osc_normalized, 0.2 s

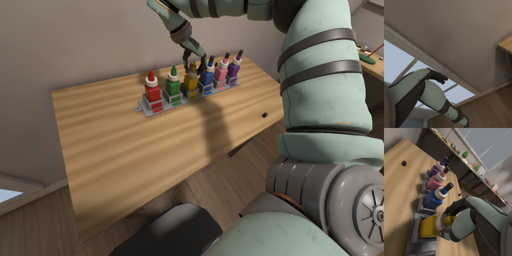R 563 -330 116, 1 -1 -100, -57 -82 0, 27, tips 6 20 104, 19 59 105, 3 61 105. L 441 387 285, 0 0 -100, -95 -30 0, 81, tips 13 10 103, 18 -89 104, 3 -90 105. Base. Camera 217 -47 405, 38 -41 -83, -53 -83 17

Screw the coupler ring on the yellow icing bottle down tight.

[0.000, 0.000, 0.000, 0.000, 0.000, 0.000, 0.69, -0.070, -0.141, 0.063, 0.007, 0.087, 0.034, 0.000, 0.058, 0.021, 0.000, 0.000, 0.000, 0.000, 0.000, 0.000, -1.00, 0.000, 0.000, 0.000, 0.000, 0.000, 0.000, 0.000, 0.000, 0.000, 0.000, 0.000, 0.000]
